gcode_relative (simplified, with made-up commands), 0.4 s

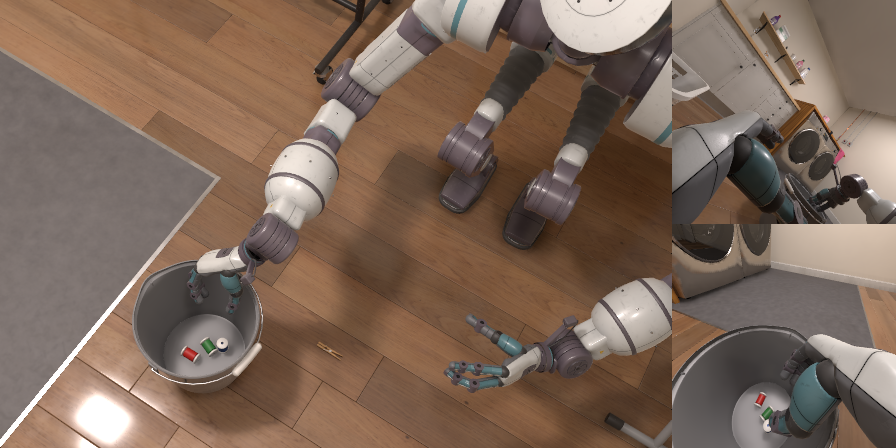R 767 -416 252, 38 17 -91, 11 -98 -14, 55, tips 21 20 153, 30 96 155, 6 96 154. L 587 105 348, 12 -99 0, -95 -12 -30, 119, tips 21 13 152, 30 -130 154, 6 -130 154. Camera 1238 42 1913, -42 -18 -89, -52 85 8

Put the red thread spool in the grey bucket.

T1 G91 G1 X-36.7 Y14.9 Z80.0 A-6.9 B-8.2 C4.7 S83.1
T1 M100 (thumb) -0.1 -8.9 0.1
T1 M100 (index) 0.0 9.4 0.1
T1 M100 (middle) 0.0 9.6 0.1
